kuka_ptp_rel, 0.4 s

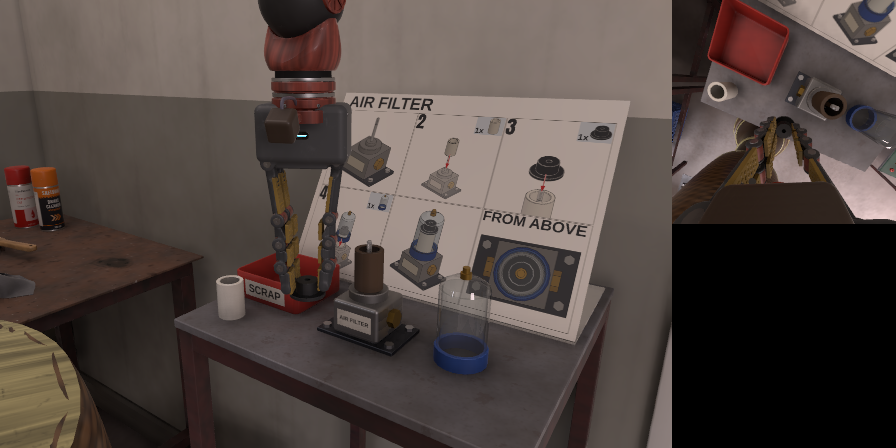R joints -19 -1 38 111 0 32 -29, 430 134 92, 0 0 -100, 74 -68 0, 24. Torso joints 249. Camera 154 -320 305, 54 79 -29, 82 -57 0

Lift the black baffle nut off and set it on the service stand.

PTP_REL {A1 -0.54, A2 2.97, A3 3.55, A4 -0.17, A5 0.17, A6 -6.89, A7 15.08}
GRIP(15.8)
